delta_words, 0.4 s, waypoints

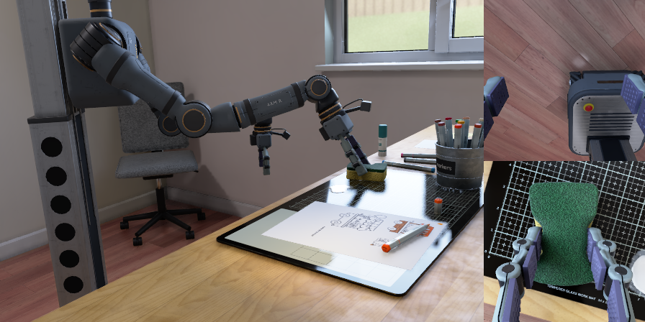R 292 320 1156, 46 86 -21, -42 0 -91, 44. L 58 459 1658, 0 100 0, 9 0 -100, 106. Camera 1109, -1 24 97, 100 6 0

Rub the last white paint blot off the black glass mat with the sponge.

R left 9 away 9 tipaway 0 close 1 L right 1 near 1 tipaway 0
